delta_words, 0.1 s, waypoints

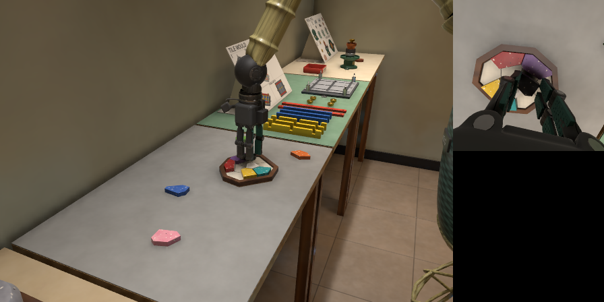R 63 463 1012, 0 100 -1, 55 0 83, 38. Camera 517, 0 42 91, 100 1 0

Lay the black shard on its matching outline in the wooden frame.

R down 1 ccw 1 close 4
